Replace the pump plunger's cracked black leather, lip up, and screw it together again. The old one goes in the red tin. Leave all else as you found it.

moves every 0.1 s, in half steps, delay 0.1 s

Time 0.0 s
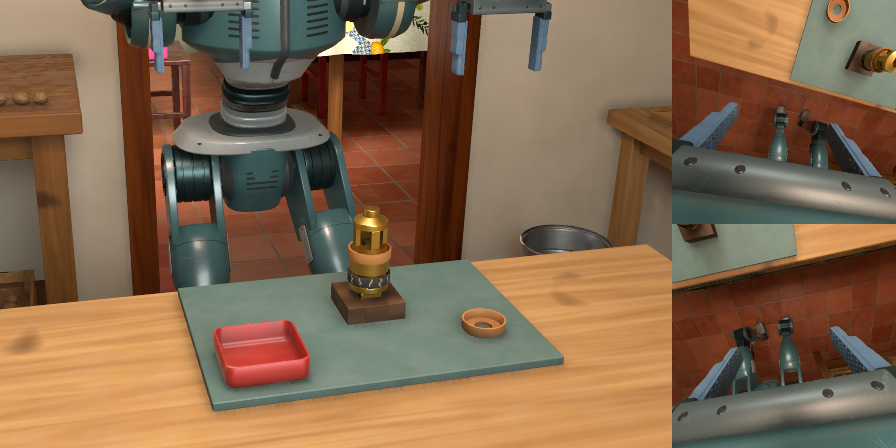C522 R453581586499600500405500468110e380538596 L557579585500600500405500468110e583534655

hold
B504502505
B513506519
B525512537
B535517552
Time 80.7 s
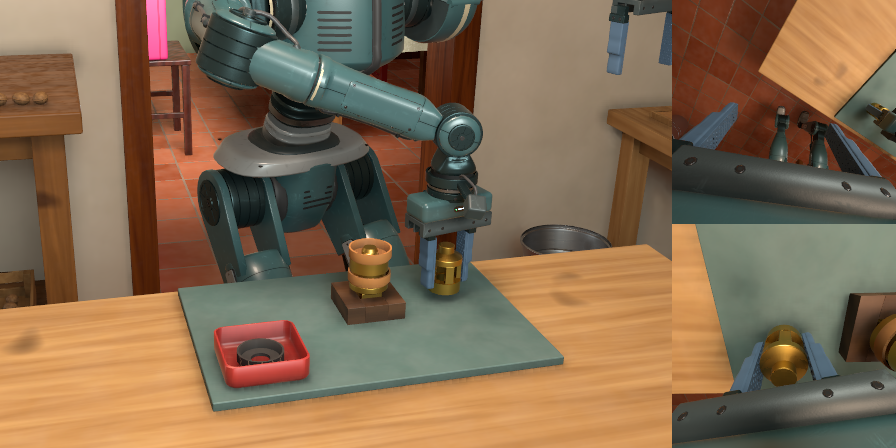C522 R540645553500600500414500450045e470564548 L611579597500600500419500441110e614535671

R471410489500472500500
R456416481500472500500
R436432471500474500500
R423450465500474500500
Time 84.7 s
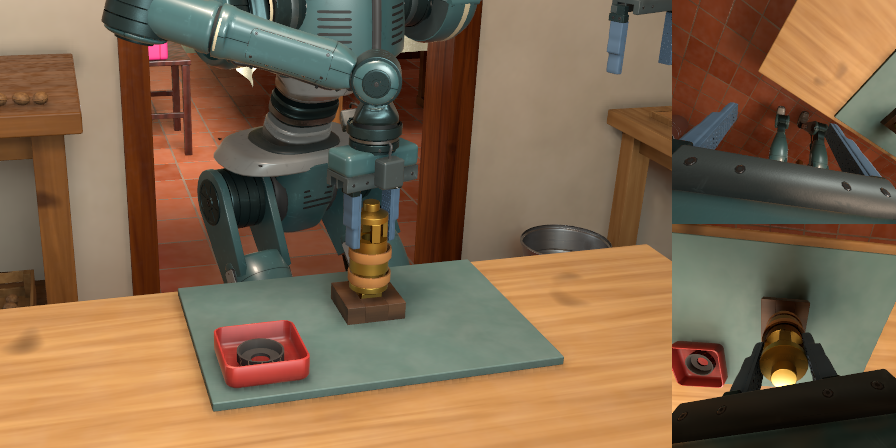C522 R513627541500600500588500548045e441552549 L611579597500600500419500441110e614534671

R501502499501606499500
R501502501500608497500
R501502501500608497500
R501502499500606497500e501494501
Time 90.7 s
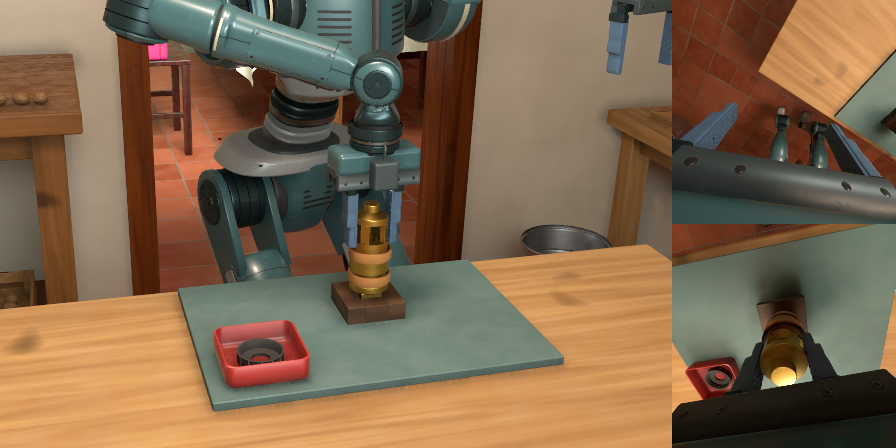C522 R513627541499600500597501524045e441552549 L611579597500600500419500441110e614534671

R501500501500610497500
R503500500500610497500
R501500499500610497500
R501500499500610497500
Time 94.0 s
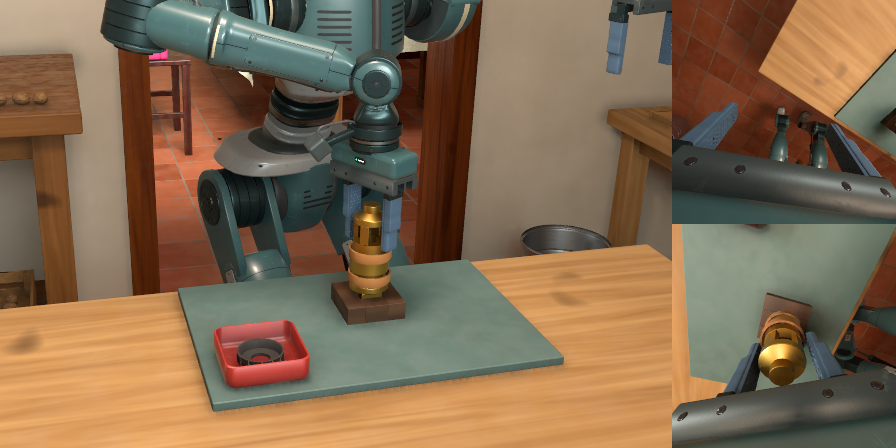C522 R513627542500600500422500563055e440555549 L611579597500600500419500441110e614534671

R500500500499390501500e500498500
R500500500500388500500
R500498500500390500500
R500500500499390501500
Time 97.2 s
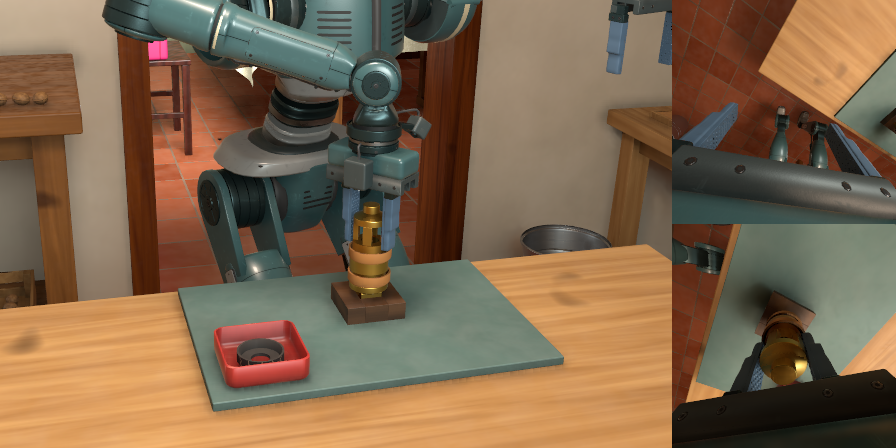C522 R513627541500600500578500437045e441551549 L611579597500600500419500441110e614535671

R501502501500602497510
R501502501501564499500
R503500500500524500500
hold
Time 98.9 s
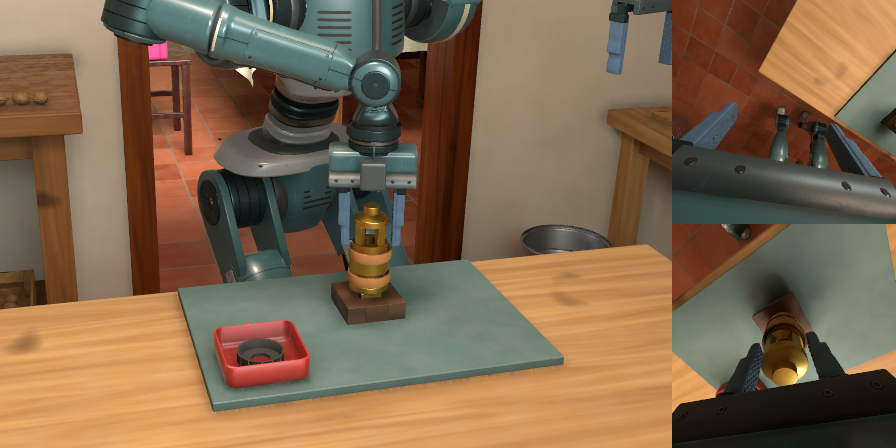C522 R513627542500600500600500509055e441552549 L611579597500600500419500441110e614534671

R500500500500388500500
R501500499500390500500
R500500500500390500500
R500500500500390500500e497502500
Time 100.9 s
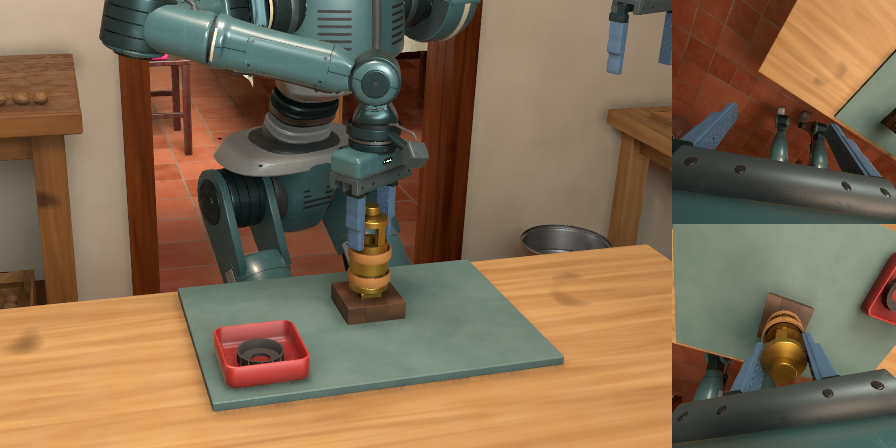C522 R513627541500600500434500425045e440557548 L611579597500600500419500441110e614534671

R500500500500588500500e499492501
R499500499500606500500
R499500499500610500500
R499502499500610500500e503494500
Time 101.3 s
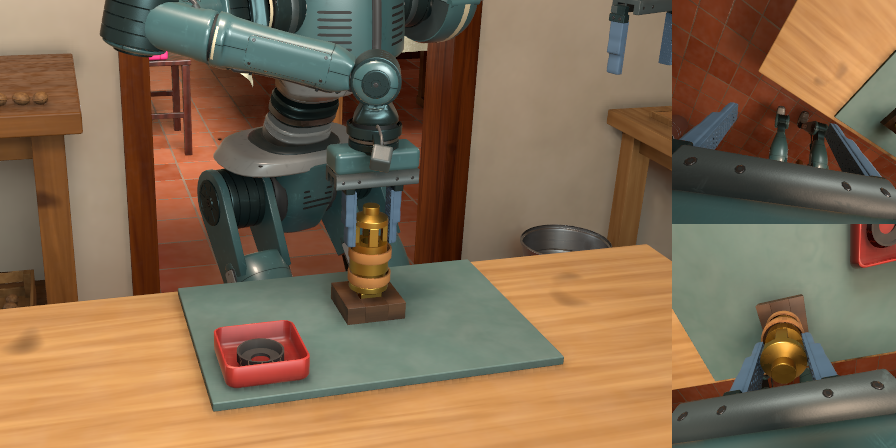C522 R513627541500600500402500480045e440556549 L611579597499600500419499441110e614535671

R499502499500610500500
R500502500500612500500
R499502499500610500500
R499502499500610500500e503496500
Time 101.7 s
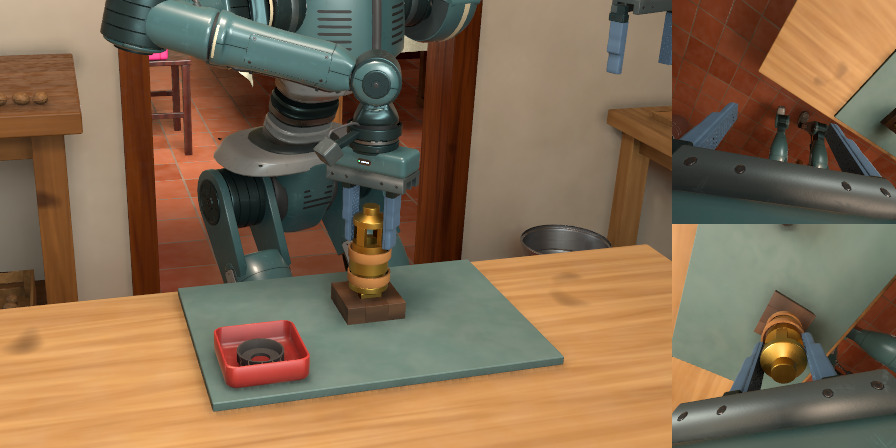C522 R513627541500600500419500559045e440555549 L611579597500600500419500441110e614534671

R499502499501610499500
R500502500500610500500
R500502500500610500500e501492501
R500502500500610500500
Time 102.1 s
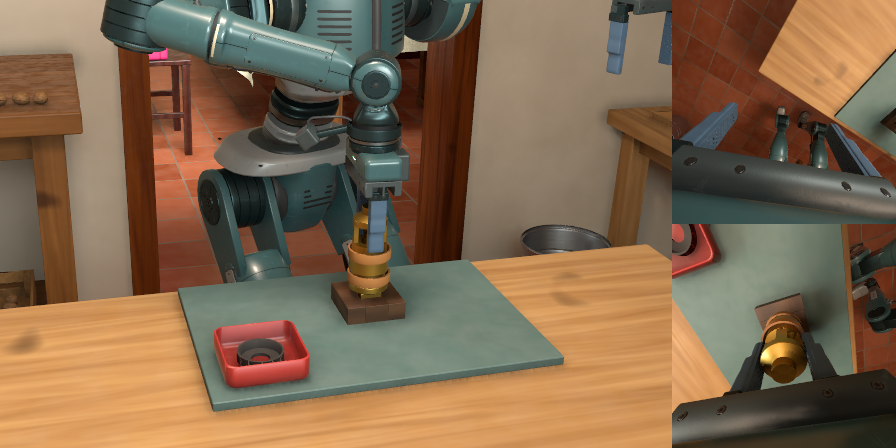C522 R513627541500600500488500599045e440555549 L611579597500600500419500441110e614534671

R500502500499610499500
R500502500499610499500
R500502500500610497500e499492501
R500502500500612497500
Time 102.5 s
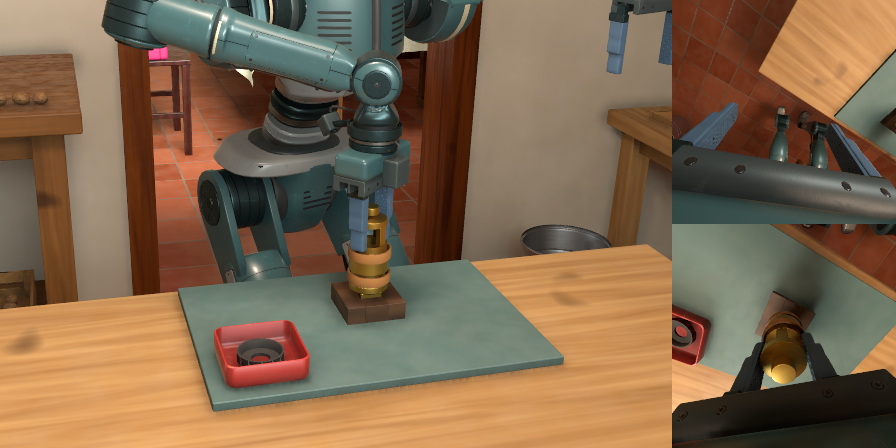C522 R513627541499600500564500577045e441554549 L611579597500600500419499441110e614535671

R500502500501610499500
R500502500501610499500
R500502500499610499500e501492501
R500502500499610499500
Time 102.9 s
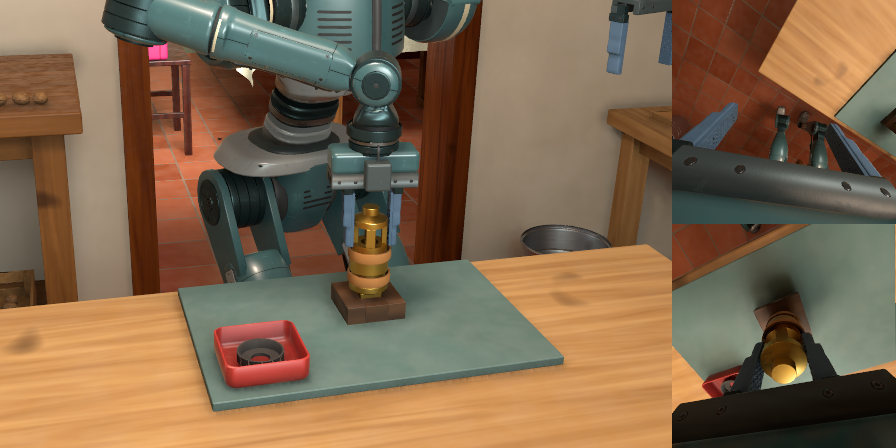C522 R513627541500600500600500504045e441553549 L611579597500600500419500441110e614534671

R500502500500610497500
R500502500501610499500e501492501
R500502500500610500500
R500502500500610500500
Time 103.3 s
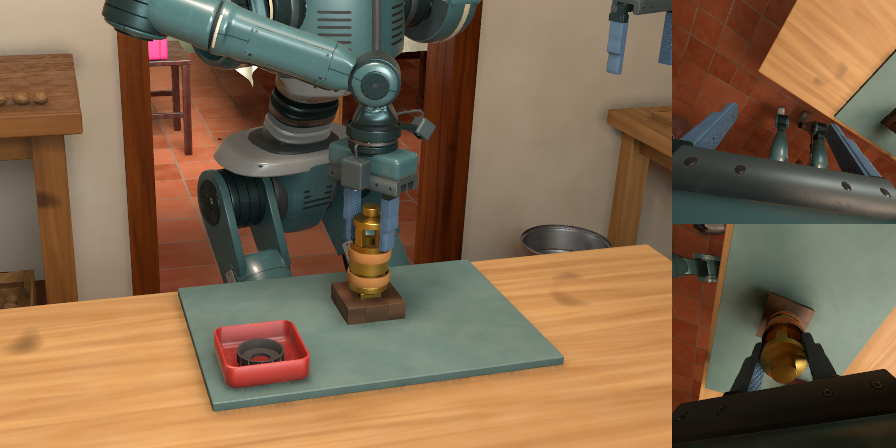C522 R513627541500600500571501430045e441551549 L611579597500600500419500441110e614534671

R500502500499602499510
R500502500499566499500
R501500499500524500500
hold
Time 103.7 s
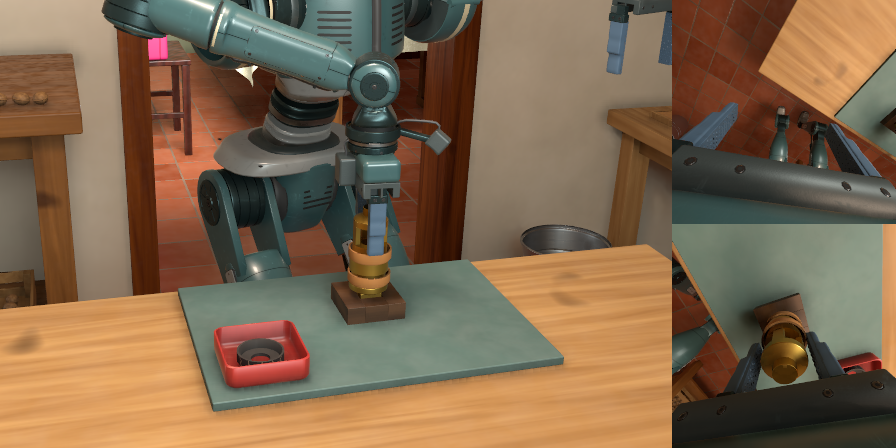C522 R513628541500600500519500402055e441550549 L611579597500600500419500441110e614534671

hold
hold
R500500500500456500500
R500500500500412500500e500500500
R500500500500398500500
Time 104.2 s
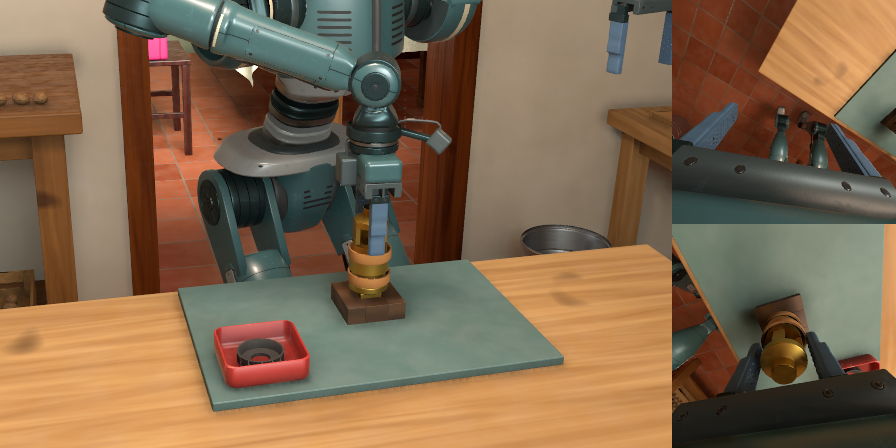C522 R513627541500600500531500405055e441551549 L611579597500600500419500441110e614534671

R501498501497396500500
R500500500499396501500
R500500500500396500500
R500500500500396500500e497502500
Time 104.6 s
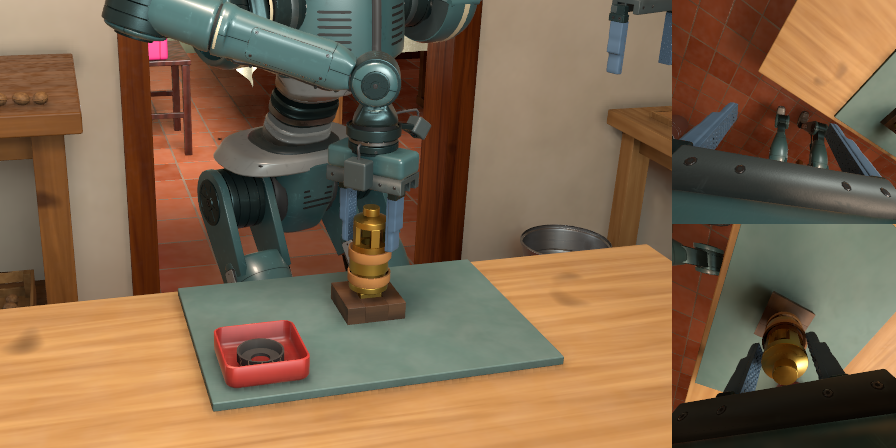C522 R513627541500600500589500454055e441552549 L611579597500600500419500441110e614534671

R499500501499396501500
R500498500499396501500
R500500500500396500500
R500500500500396500500e500500500
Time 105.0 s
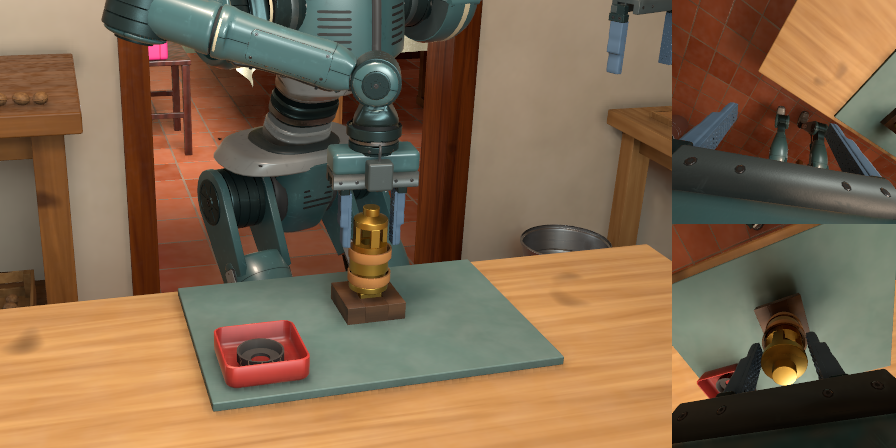C522 R513627541500600500595500530055e441553549 L611579597500600500419500441110e614534671

R499500501500396500500
R501498501500396500500
R500500500500396500500
R500500500499394501500
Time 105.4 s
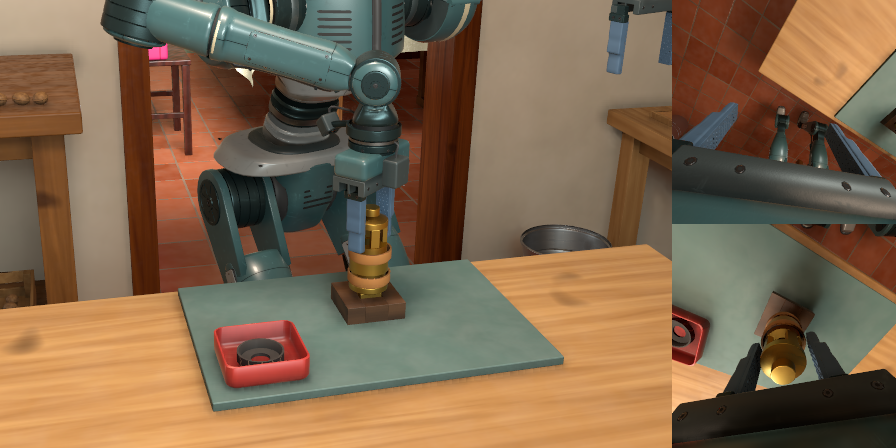C522 R513627542500600500547500588055e440553549 L611579597500600500419500441110e614534671

R500500500497396500500e503498500
R500500500500396500500
R500498500500396500500
R500500500500396500500
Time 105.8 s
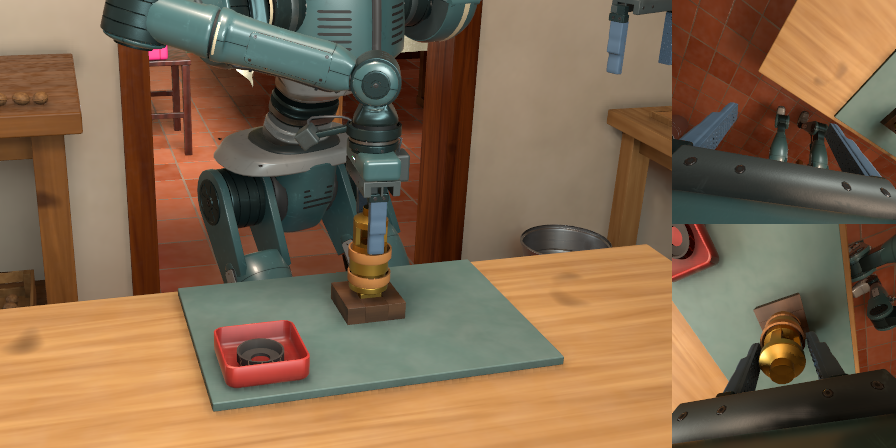C522 R513627542500600500471500596055e440554549 L611579597500600500419500441110e614534671

R500500500500396500500
R500500500499394501500e500500500
R500500500499396501500
R501498501500396500500
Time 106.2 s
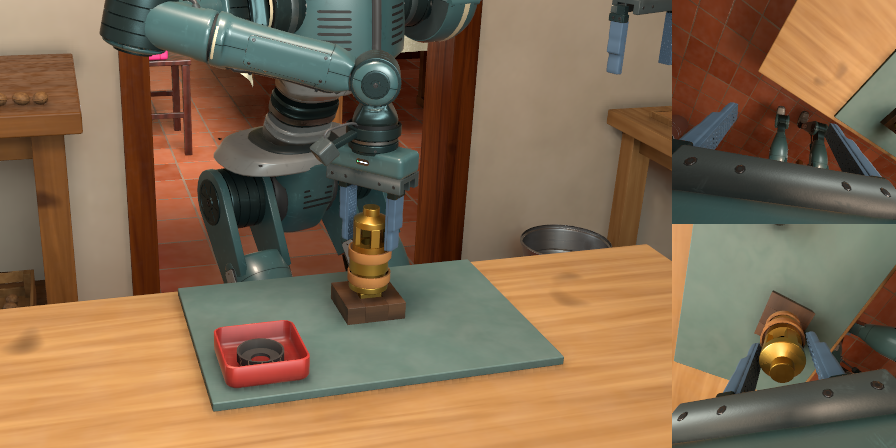C522 R513627541500600500412500547055e440555549 L611579597500600500419500441110e614534671

R500500500500396500500
R500500500500396500500e500500500
R500500500499396501500
R501498501499394501500
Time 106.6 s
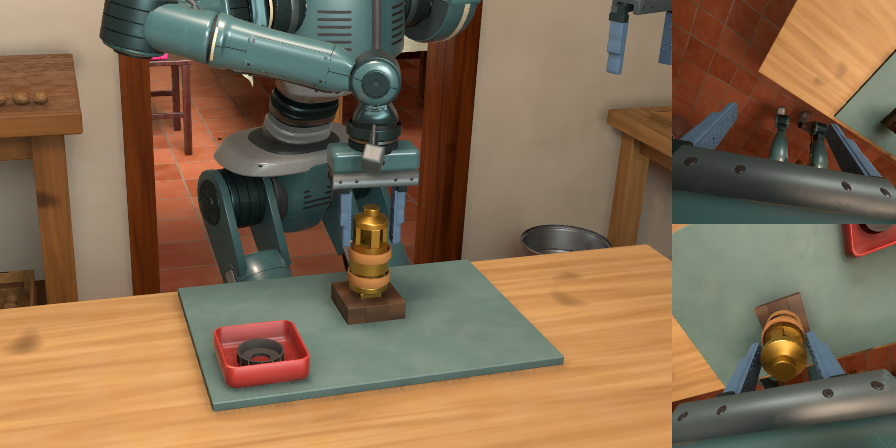C522 R513627542500600500404500472055e440556548 L611579597500600500419500441110e614534671

R501500501500402500500
R500502500500440500500
R499500499
R500498500500496500500
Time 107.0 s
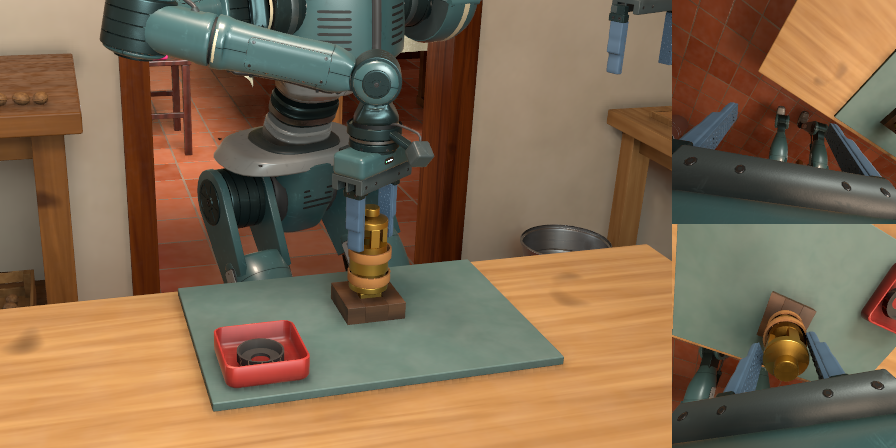C522 R513627542500600500441500419055e440557548 L611579597500600500419500441110e614534671

R500498500500500500479e499492501
R500500500
hold
hold
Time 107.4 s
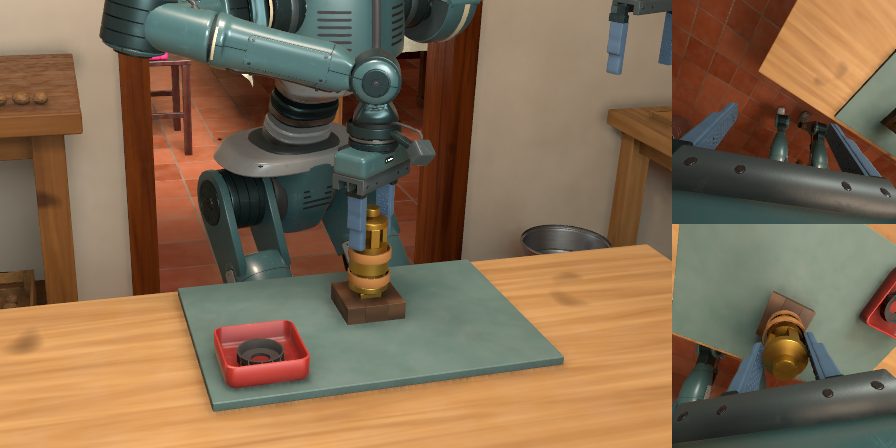C522 R513627542500600500442500418046e440556548 L611579597500600500419500441110e614535671

R501502501500506500500
R501502501500542500500
R501502501500582500500
R500502500501602499500
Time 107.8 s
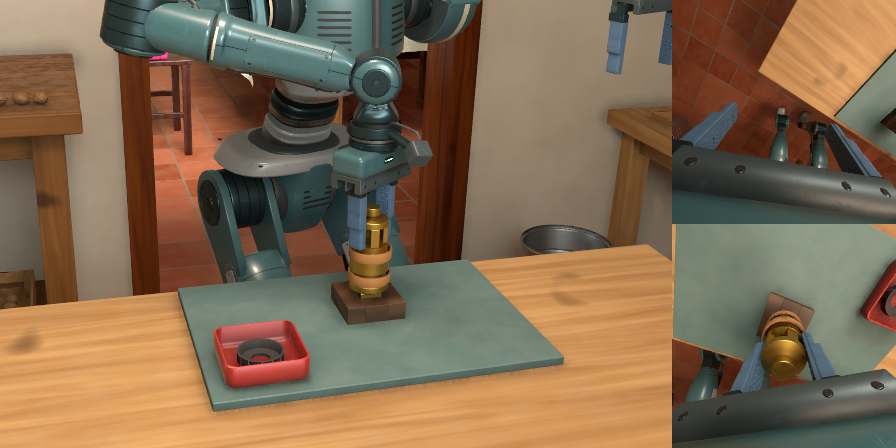C522 R513627542500600500432500427045e440556548 L611579597500600500419500441110e614534671

R499502501501604499500e499492501
R500502503501604499500
R501502501503604500500
R501502501503604500500
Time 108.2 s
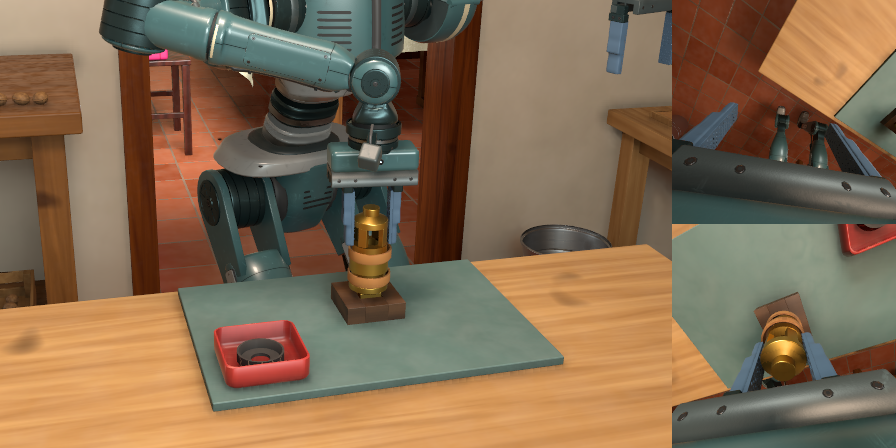C522 R513627541500600499400500495045e440555549 L611579597500600500419500441110e614534671

R500502503501606499500
R500502503501606499500e503496500
R500502503501604499500
R500502503501604499500
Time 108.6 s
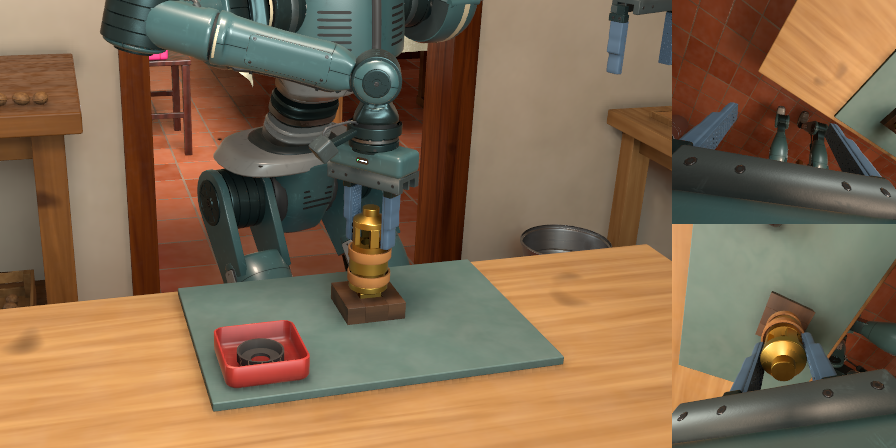C522 R513627541500600499426500567045e440555549 L611579597500600500419500441110e614534671

R500502503501604499500e499494501
R501502501503604497500
R501502501503604497500
R500502503503606497500
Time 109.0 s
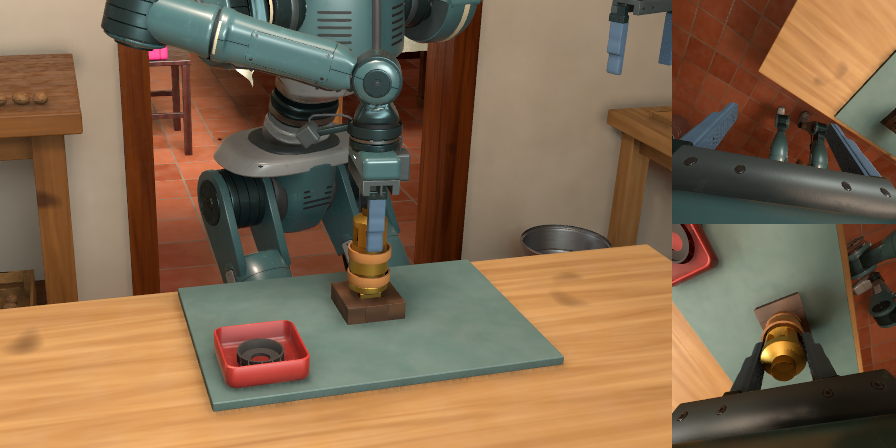C522 R513627541500600499494501600045e441554549 L611579597500600500419500441110e614535671

R500502503503604497500e499492501
R500502503503604497500
R500502503501606499500
R500502503501604499500
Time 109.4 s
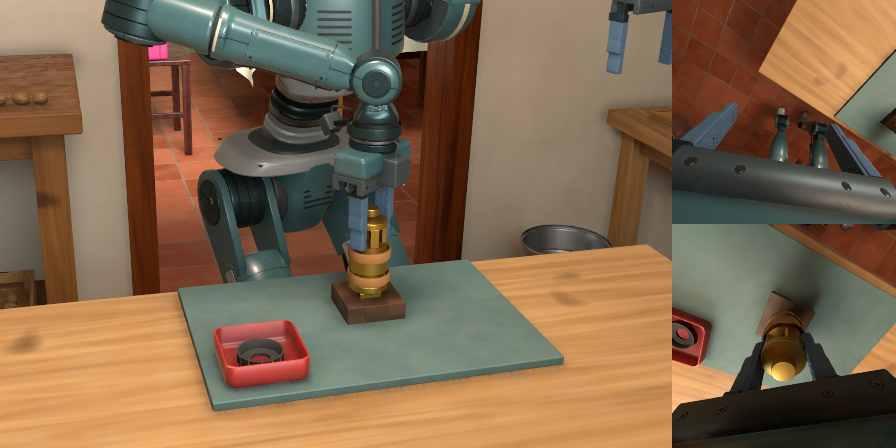C522 R513627541500600499566501575045e441553549 L611578597500600500419500441110e614534671

R501502501503604497500
R501502501503604497500e501494501
R501502501503604497500
R501502501501606499500
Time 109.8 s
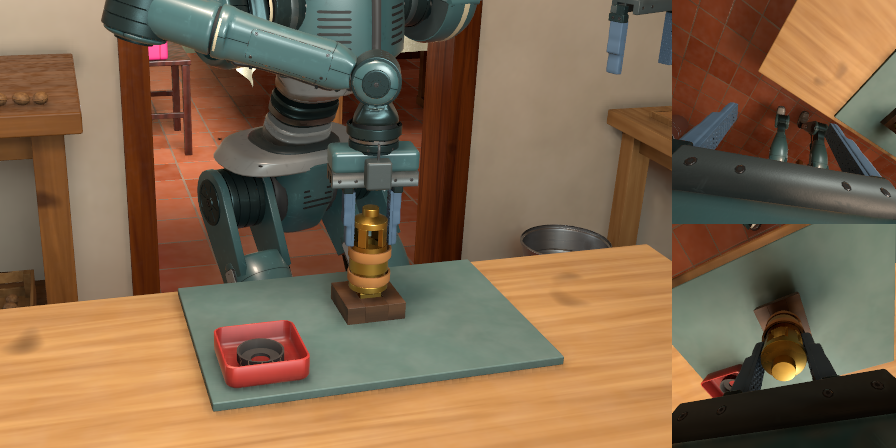C522 R513627541500600499600500507045e441552549 L611579597500600500419500441110e614535671

R501502501501606499500
R501502501501604499500e501490501
R503502503501604499500
R503502503500604497500
